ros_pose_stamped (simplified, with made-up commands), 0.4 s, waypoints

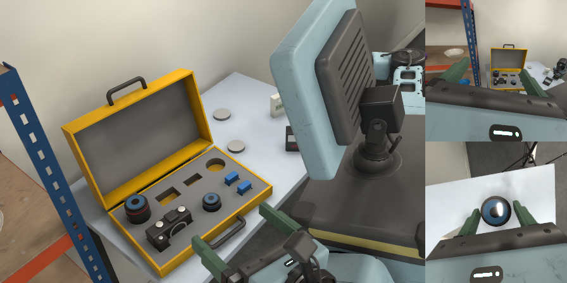R 359 -604 60, -4 -42 -91, -99 12 -1, 72. L 178 299 488, 91 -40 -9, -41 -90 -17, 110. Base. Camera -10 612 961, 42 -63 -65, -87 -49 -8
right_pose: {position: {x: 0.3590, y: -0.6043, z: 0.0600}, orientation: {x: 0.645, y: -0.733, z: 0.145, w: 0.158}}
right_gripper: {position: 0.0720}
left_pose: {position: {x: 0.1776, y: 0.2995, z: 0.4882}, orientation: {x: 0.708, y: -0.212, z: 0.669, w: 0.081}}
left_gripper: {position: 0.1100}
base: {forward: 0.0000, left: 0.0000, turn_left: 0.000}

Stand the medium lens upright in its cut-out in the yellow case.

right_pose: {position: {x: 0.3592, y: -0.6044, z: 0.0587}, orientation: {x: 0.650, y: -0.731, z: 0.141, w: 0.157}}
right_gripper: {position: 0.0498}
left_pose: {position: {x: 0.1775, y: 0.2995, z: 0.4884}, orientation: {x: 0.708, y: -0.212, z: 0.669, w: 0.081}}
base: {forward: 0.0000, left: -0.0001, turn_left: 0.000}
